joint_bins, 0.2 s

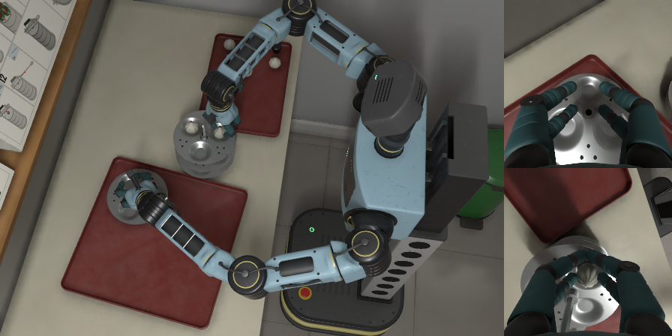R joints 97 39 -97 101 -85 92 92, 465 -154 886, -5 -8 -100, -86 51 0, 0, tips 19 -8 130, 19 5 131, -19 21 131, -19 -23 131. L joints 72 22 -81 57 -89 36 -112, 697 42 818, 50 -55 -67, -74 -68 0, 29, tips 19 22 131, 19 -23 131, -19 -23 131, -19 23 131. Torso joints 607. Base. Camera 305 699 2390, 4 -44 -90, -99 -14 3

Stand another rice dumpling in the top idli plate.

127 128 128 128 127 127 128 0 128 126 128 128 131 128 128 129 128 128 128 128 128 128 128 128 128 128 128 66 128 128 128 128 128 128 128 128 128 128 128 128 128 128 128 128
